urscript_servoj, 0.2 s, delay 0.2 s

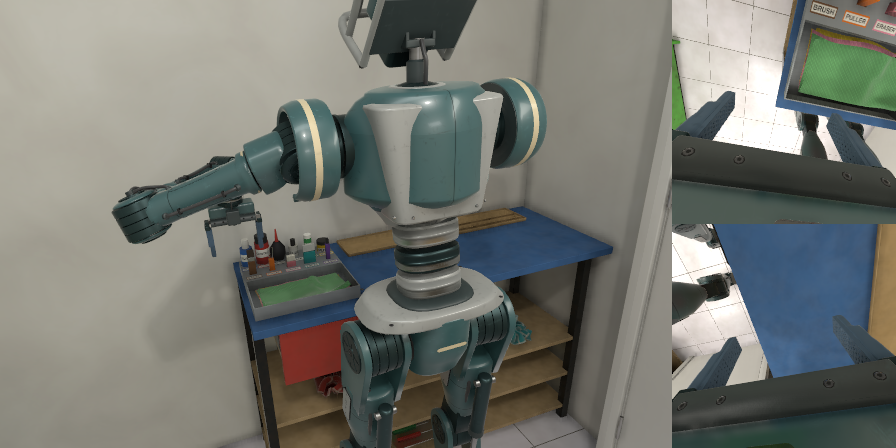R joints 83 49 -101 122 78 -79 -15, 364 -173 201, 0 0 -100, 100 -1 0, 110. L joints 30 69 -39 118 71 -92 39, 368 337 201, 0 -1 -100, -2 -100 1, 110. Torso joints 505. Base. Camera -747 416 685, 88 -28 -37, -32 -94 -6
servoj([1.4548, 0.8549, -1.7596, 2.1291, 1.3528, -1.3805, -0.2578]) # right
rq_move(1) # right
servoj([0.5294, 1.2072, -0.6774, 2.0602, 1.2462, -1.6133, 0.6729]) # left
rq_move(0) # left
set_torso([0.505])
set_base([0.000, 0.000, 0.0000])

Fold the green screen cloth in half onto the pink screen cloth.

halt
